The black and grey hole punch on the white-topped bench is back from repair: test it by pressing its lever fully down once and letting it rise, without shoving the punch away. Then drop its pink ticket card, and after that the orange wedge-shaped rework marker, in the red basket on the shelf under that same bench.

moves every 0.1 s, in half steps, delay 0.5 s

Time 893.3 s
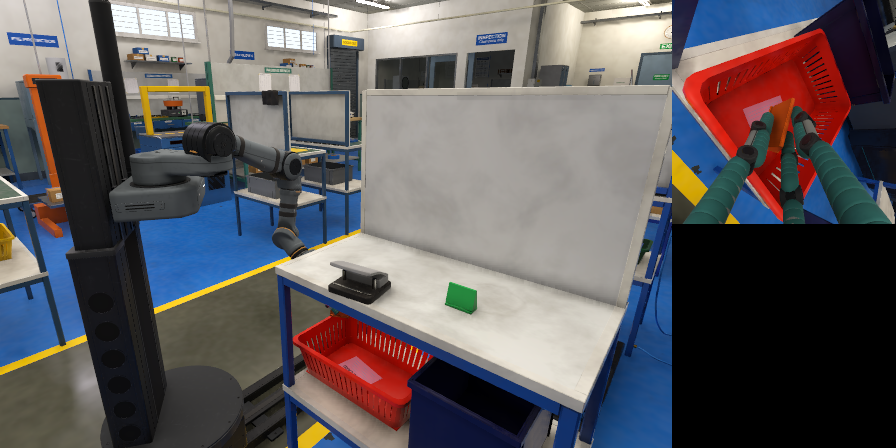C519 R503663519560563451562424479027e459556560

R514544474511500510522
R508522489
hold
hold
hold
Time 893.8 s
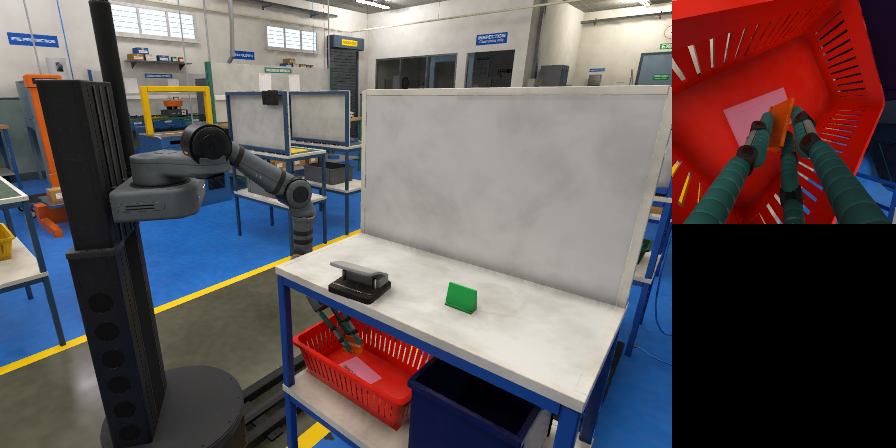C519 R512684502552571453568432472027e468571535

hold
hold
hold
R497482508498500498500
R491462519495500493500
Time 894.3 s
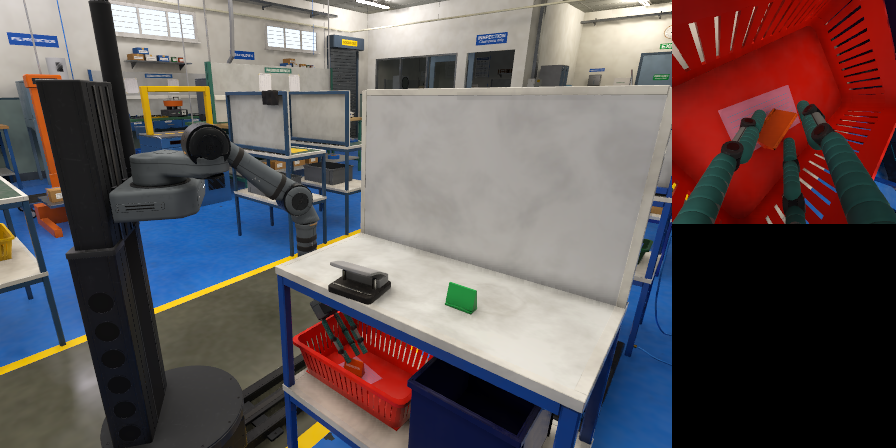C519 R513688500549575456570436470049e469574528

R482440534489498490500
R474422546486498488500
R464418559488500488500
R455424566489500490540
R446438570491500494540
R439452575494500497540
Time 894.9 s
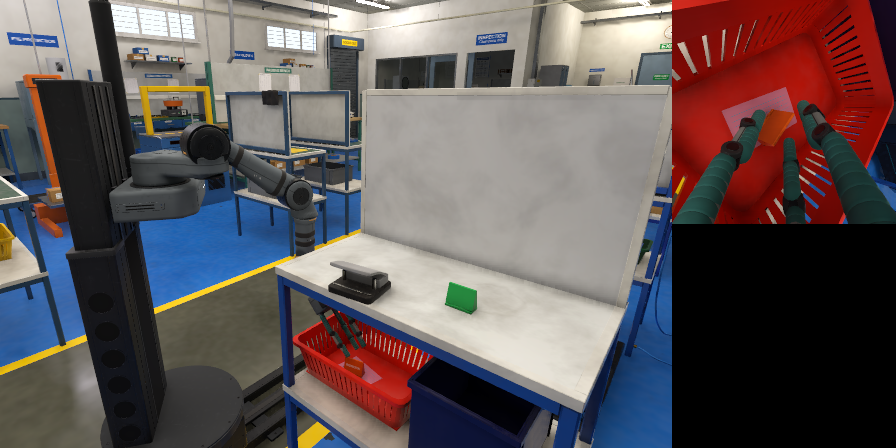C519 R512683503552572454568433471049e469571532

R433466578500500502500
R431480574503500505500e435470575
R444492560503500507500e447480550
R461500538503500507500e469486531
R481504519
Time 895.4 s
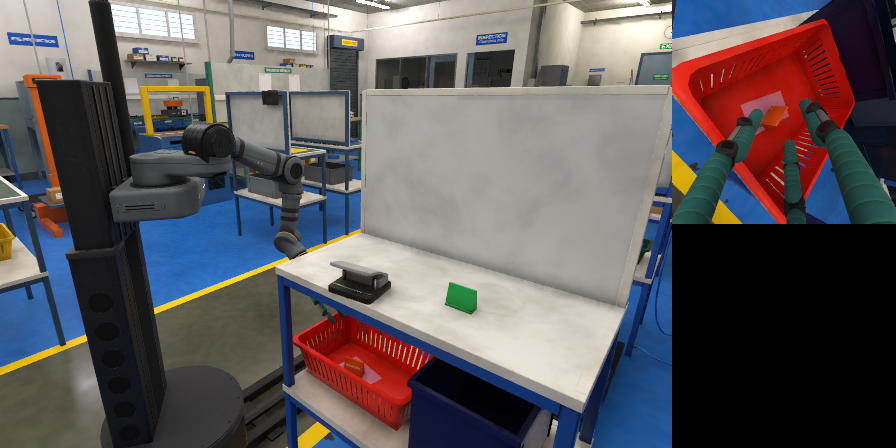C519 R500663520559563450563425479060e460558557

R493502507
hold
hold
hold
hold
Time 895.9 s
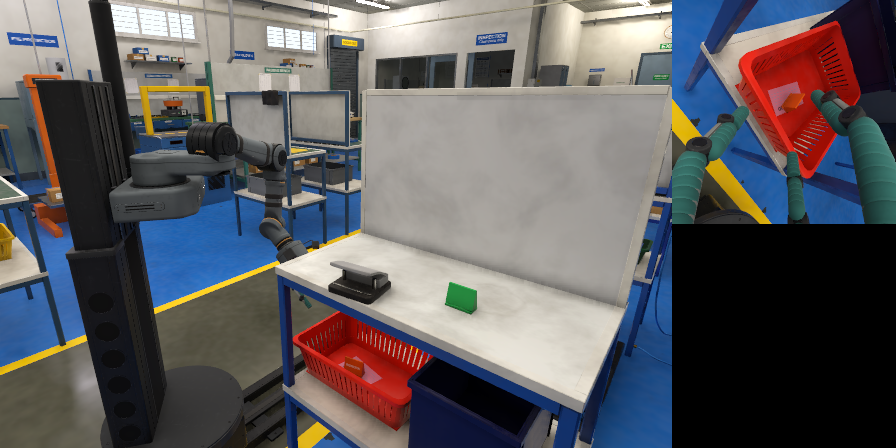C519 R486660535557567453565428478090e446551574

hold
hold
hold
hold
hold
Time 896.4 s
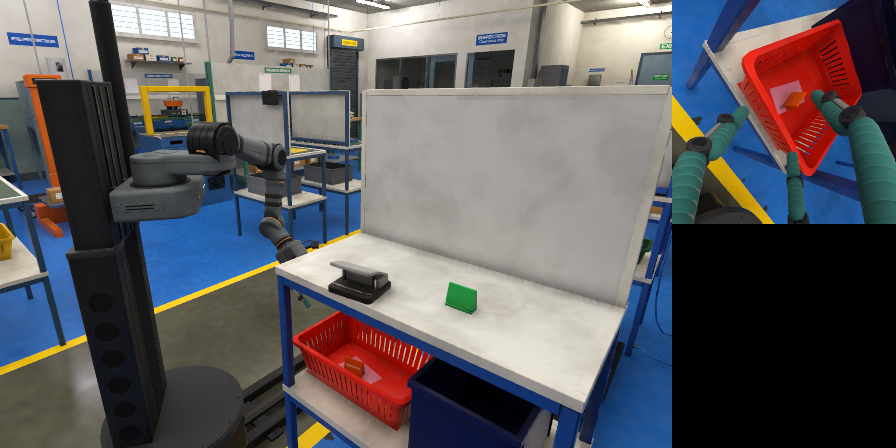C519 R486660535557567452566428477090e445551575

hold
hold
hold
hold
hold
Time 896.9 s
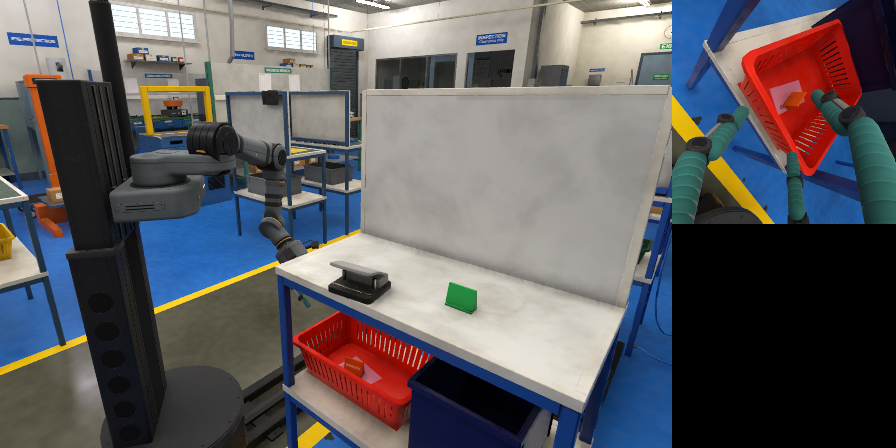C519 R486660535557567452566428477090e445551575

done
